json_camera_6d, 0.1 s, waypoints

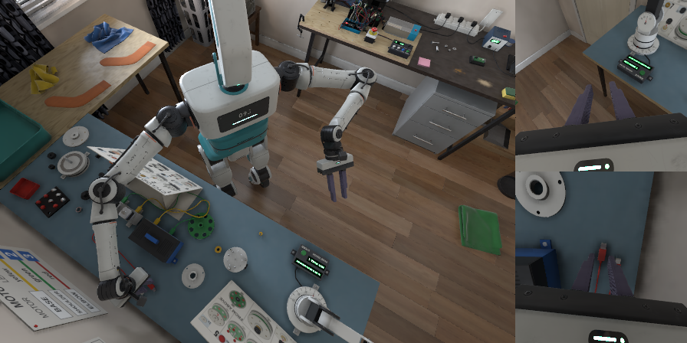R -452 467 942, -1 42 91, -61 71 -34, 28. L 326 101 922, 22 92 32, -95 28 -14, 36. Base. Camera 1100, 1 -42 -91
{"right": {"position": [-0.452, 0.467, 0.942], "rotation": [0.790, 0.561, -0.247, -0.613, 0.714, -0.338], "gripper": 0.028}, "left": {"position": [0.326, 0.101, 0.922], "rotation": [0.220, 0.269, -0.937, -0.950, 0.277, -0.144], "gripper": 0.036}, "base": [0.000, 0.000, 0.000]}

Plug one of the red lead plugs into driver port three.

{"right": {"position": [-0.453, 0.478, 0.966], "rotation": [0.787, 0.565, -0.249, -0.617, 0.711, -0.337], "gripper": 0.028}, "left": {"position": [0.326, 0.101, 0.922], "rotation": [0.220, 0.269, -0.937, -0.950, 0.278, -0.143], "gripper": 0.036}, "base": [0.000, 0.000, 0.000]}
